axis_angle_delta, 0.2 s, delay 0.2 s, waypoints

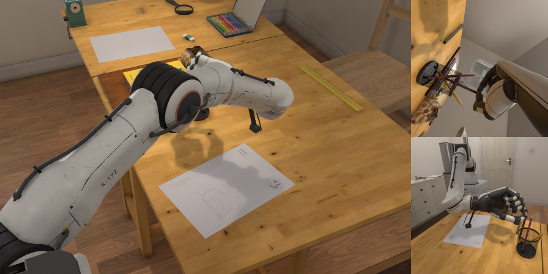R 646 -560 175, 96 -24 -16, 25 96 9, 0, tips 24 55 155, 27 76 157, 9 63 92, -14 60 81, -31 59 74. Camera -390 -107 864, 70 -32 -64, -41 -91 0

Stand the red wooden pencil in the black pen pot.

position: -0.2 0.1 -4.4; rotation: -0.44 0.87 -0.23 0.5; thumb: 0.1 0.5 -0.2; index: 0.1 -0.5 -0.2; middle: 0.0 0.0 0.1; ring: 0.0 0.0 0.0; little: 0.0 0.0 0.0
